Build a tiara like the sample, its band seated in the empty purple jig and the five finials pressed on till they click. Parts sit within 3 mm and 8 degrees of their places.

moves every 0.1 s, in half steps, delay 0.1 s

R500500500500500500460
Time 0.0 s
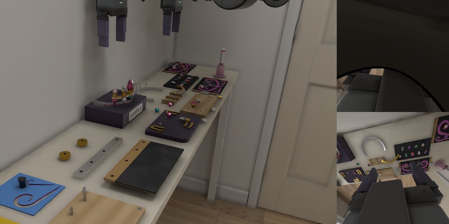C523 R507551570500600500533500594094e595506550 L462550492500600500533500594094e539503444

R501500497500500500460 L501500497
R504502494500500500460 L502502493
R514508480 L502504478
R524514463 L502506461
R538520443500500500471 L504512438
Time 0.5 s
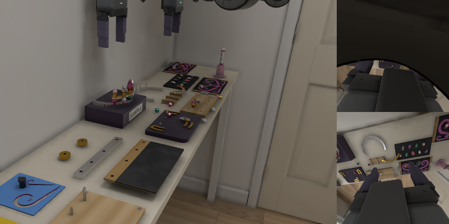C523 R508552568500600500533500594079e597506549 L463550490500600500533500594094e540503443

R547524427 L505516423
R554528416 L506516414
R555530415 L505514411
R555530415 L506514421
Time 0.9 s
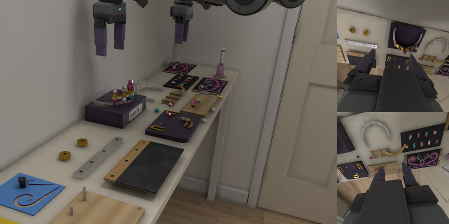C523 R518557553500600500533500594050e609505549 L464553474500600500533500594094e546505437

R555528415 L506512438
R550526423 L503508458
R540522436 L500504477
R528516455 L498502490
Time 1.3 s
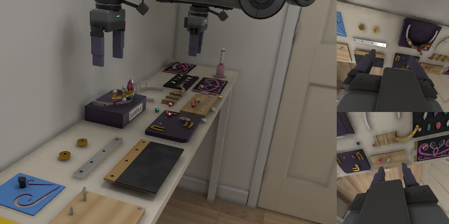C523 R530563535500600500533500594050e618503554 L465555460500600500533500594094e552505435

R516508475 L499500498
R508504486
hold
L500500500
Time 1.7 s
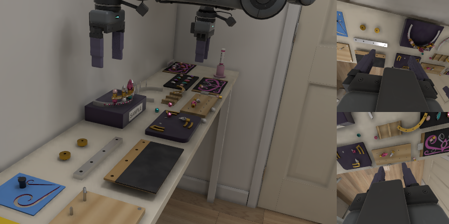C523 R534566528500600500533500594050e620502556 L465556458500600500533500594094e552505434

hold
hold
B500504500
B499515500
B498529500
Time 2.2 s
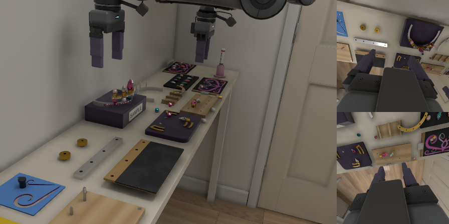C523 R534566528500600500533500594050e620502556 L465556458500600500533500594094e552505434

B498542500
B497552500
B497558500
B497558500
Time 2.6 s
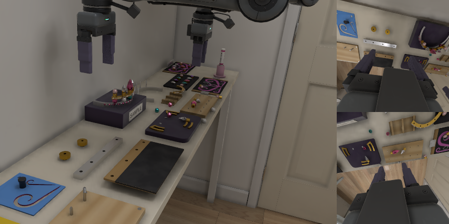C523 R530566511500600500533500594050e615502539 L460556442500600500533500594094e547505417

B497555501
B497548501
B498538500
B499525500
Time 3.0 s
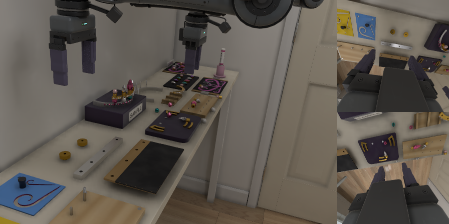C523 R523566487500600500533500594050e608502516 L453555418500600500533500594094e540505394

B500510500
hold
hold
hold
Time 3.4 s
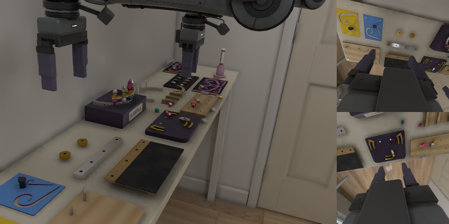C523 R521566481500600500533500594050e606503510 L451556412500600500533500594094e538505388

hold
hold
hold
R500504500 L500504500
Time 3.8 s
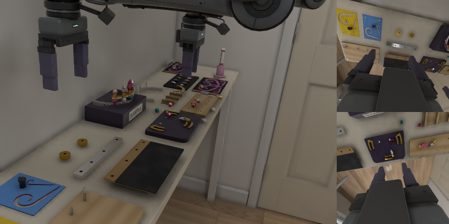C523 R521566481500600500533500594050e606502510 L451556412500600500533500594094e538505388

R500516500e500516500 L500516500e500516500
R500532500e500534500 L500532500e500534500
R500542500e500542500 L500544500e500542500
R500544500e500540500 L500544500e500540500
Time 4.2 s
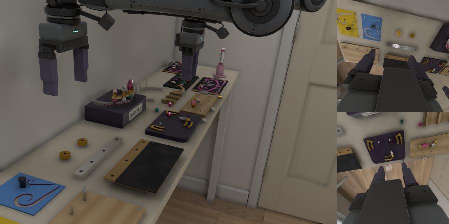C523 R521570481500600500533500594050e606506510 L451560412500600500533500594094e538509388

R500540500e500540500 L500538500e500540500
R500524500e501534502 L500526500e500534500
R500508500
hold
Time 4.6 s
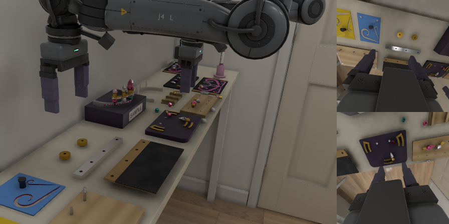C523 R521578481500600500533500594050e606515510 L451568412500600500533500594094e538517388

hold
hold
hold
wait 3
R500504500499500496476e499502481
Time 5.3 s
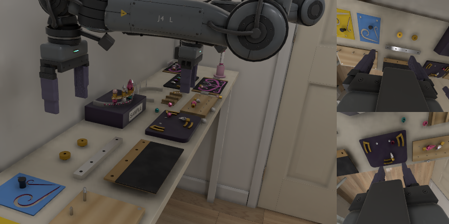C523 R521578481500600500533500594050e606515510 L451568412500600500533500594094e538518388

R502510499498498488500e491504460
R503526497493494471500e464510432
R503542497489490453500
R504554494484488442500
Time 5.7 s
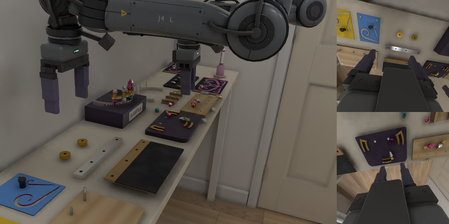C523 R522581481511599498531499595034e603516501 L451568412500600500533500594094e538518388

R504558494482488441500
R502548495485492454500
R503534497491494471500
R504522500496496484500
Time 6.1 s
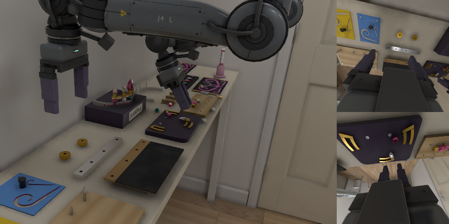C523 R522592480550586488523500597026e580517490 L451568412500600500533500594094e538518388

R503510501 L502500499
hold
hold
hold
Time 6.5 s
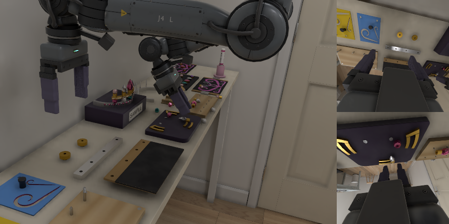C523 R522595480556582488521500598026e575516490 L451568412500600500533500594094e538518388

hold
R500504500
R500508500
R498514501500502500500
R499522503
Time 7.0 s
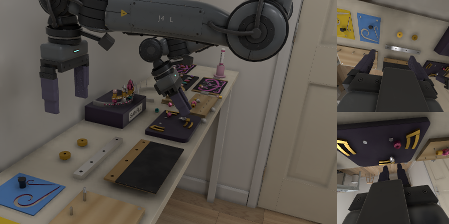C523 R523596480556582488521500598026e575517490 L451568412500600500533500594094e538518388

R501524502
R500522500
R498516501
R498508501
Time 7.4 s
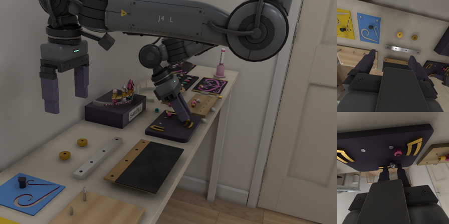C523 R523601480556582487522500598026e573516490 L451568412500600500533500594094e538518388

hold
hold
R500500500501500502474
hold
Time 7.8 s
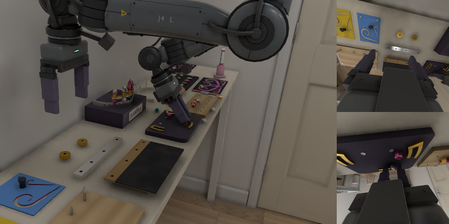C523 R522602480556582487522500598026e572516491 L451568412500600500533500594094e538518388

R502500499
hold
hold
hold
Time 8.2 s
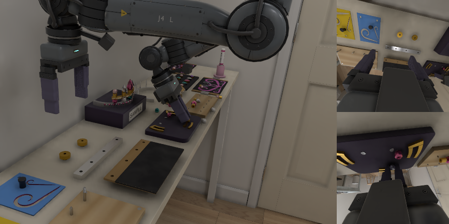C523 R522602480555582487522500598014e573516491 L451568412500600500533500594094e538518388

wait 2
R500496500
R500490500
R500476500
R499462503502502499500
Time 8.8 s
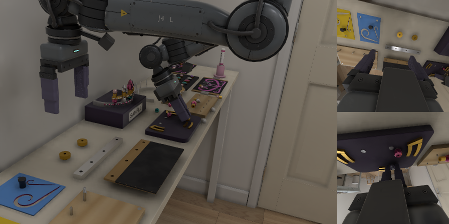C523 R523600480555582487522500598014e574516490 L451568412500600500533500594094e538518388

R496450512508504503500
R489444528515506511500
R479450557531512525500
R470460584546520536500
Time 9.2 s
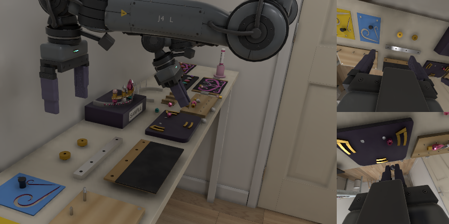C523 R520589484549587493526493596014e579517492 L451568412500600500533500594094e538518388

R461474607555528550500
R455488618559532559500
R453500618556530562500
R452508612549528563500
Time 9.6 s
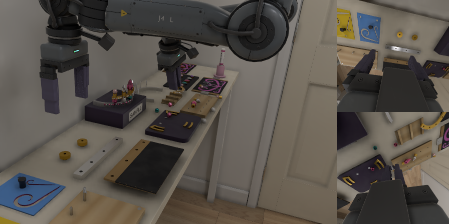C523 R512585508514595526553470579014e588516517 L451568412500600500533500594094e538518388

R460518598539526558500
R470526586531522553500
R475530576527518550500
R475540576527516550500
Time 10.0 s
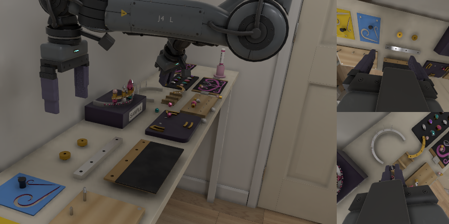C523 R503589529482583553578479559014e579505547 L451568412500600500533500594094e538518388

R474552578525516550500
R478550562520512542500
R487542535512506527500
R495530515507502512500
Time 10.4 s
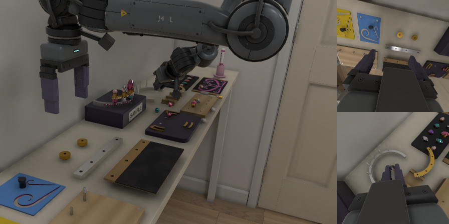C523 R498599545464563569588498548014e564501548 L451568412500600500533500594094e538518388

R501518502
hold
hold
R502502499
hold
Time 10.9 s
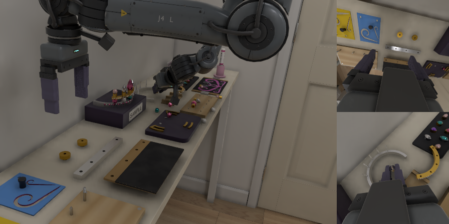C523 R497602545462560570588500548014e563504543 L451568412500600500533500594094e538518388

hold
hold
R499504498498500501500
R499508498
R501510497498500501500
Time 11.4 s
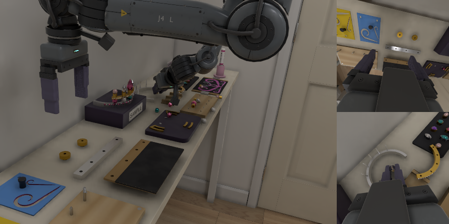C523 R497603545462561569588500548014e563504543 L451568412500600500533500594094e538518388

R500510500
R500508500
R500506500
R500504500
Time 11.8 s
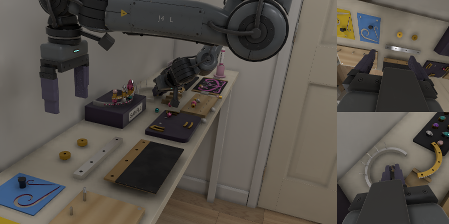C523 R497605545462561569588501548014e563505542 L451568412500600500533500594094e538518388

hold
hold
R500502500500500500510
R500502500500500500509
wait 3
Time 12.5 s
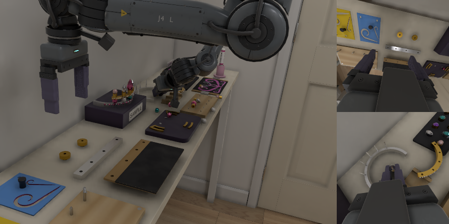C523 R497605545462561569588501548019e563505541 L451568412500600500533500594094e538518388

hold
hold
hold
R503496501
R501488504499498498500
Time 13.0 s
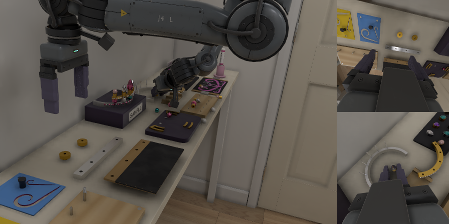C523 R497605545462561569588501548023e563505541 L451568412500600500533500594094e538518388

R498472507496494491500
R496458512492486479507
R494454519488476468500
R494454524483470460500
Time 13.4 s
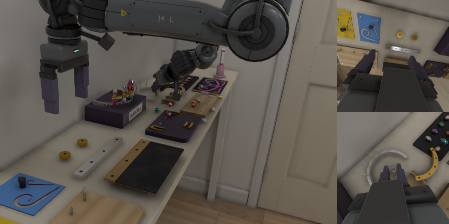C523 R497599546463566565585495553023e566501549 L451568412500600500533500594094e538518388

R492462524481464456500e568474545
R491476527480458458500e553488521
R491486527478458459500e531500503
R494496530473452457500e500504496
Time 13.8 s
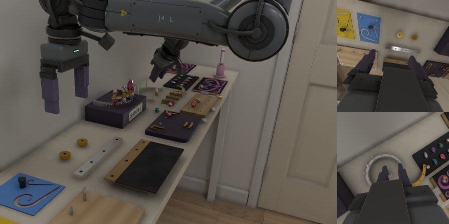C523 R495591552472584546563480575030e579495559 L451568412500600500533500594094e538518388

R494504530469444456500e466500496
R497508531466442460500
R495514526465446464500
R497516520470456473500
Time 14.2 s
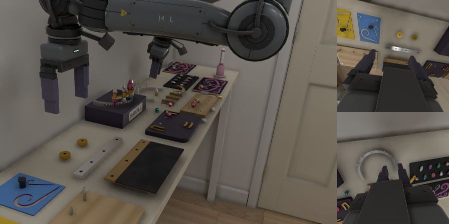C523 R494591559487598518522485596030e574495559 L451568412500600500533500594094e538518388

R498514511480470482500
R502512506490484491500
R501508502
R500504500
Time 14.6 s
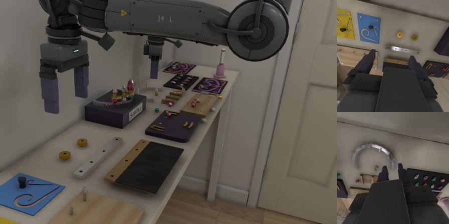C523 R493594562499600500497500600030e561492558 L451568412500600500533500594094e538518388

hold
hold
hold
R500506500
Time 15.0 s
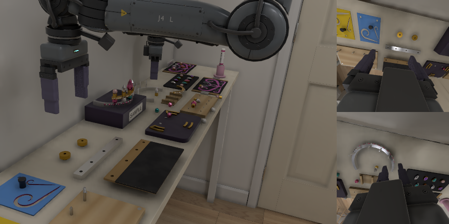C523 R493595562499600500497500600030e561493557 L451568412500600500533500594094e538518388

R500514500
R500526500499498498500
R502536499
R499540498
